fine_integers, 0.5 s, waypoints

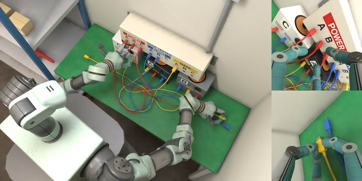R 620 -383 43, 42 -70 -57, -29 49 -82, 9, tips 0 -5 145, 20 9 146, -8 5 146. L 519 169 240, 86 10 -50, 50 5 86, 45, tips 0 30 146, 26 -15 146, -26 -15 146. Base. Camera 60 -323 1372, 27 26 -93, 63 -77 -3
61973,-38337,4320,-6794,24913,-13002,861,0,-540,14533,2028,937,14554,-800,450,14638,51883,16881,24000,15165,16856,9734,4458,0,3011,14638,2628,-1531,14633,-2623,-1526,14631,0,0,0

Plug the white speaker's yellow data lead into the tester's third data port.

55321,-38597,6620,-6475,25106,-13057,0,0,-87,14329,1444,740,14344,-69,-1,14232,48643,24989,23979,12765,19688,11084,4445,0,3022,14637,2609,-1477,14635,-2641,-1547,14705,4,1,0
